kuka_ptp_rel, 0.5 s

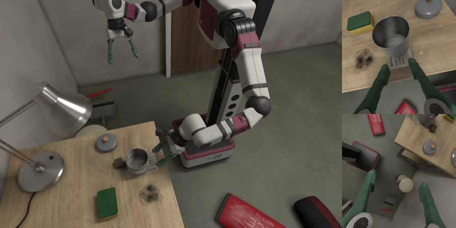R joints 79 -4 50 -149 114 -65, 509 86 1136, -1 28 -96, 98 20 5, 100. L joints -3 62 83 -112 45 -10, 456 462 925, 64 0 -77, 0 -100 0, 46. Torso joints 817. Camera 523 856 1690, -18 -60 -78, -96 27 1

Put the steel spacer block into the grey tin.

R: PTP_REL {A1 0.05, A2 0.02, A3 -0.19, A4 0.01, A5 -0.11, A6 -0.07}
L: PTP_REL {A1 4.36, A2 -5.60, A3 -6.37, A4 -1.89, A5 0.75, A6 -5.16}
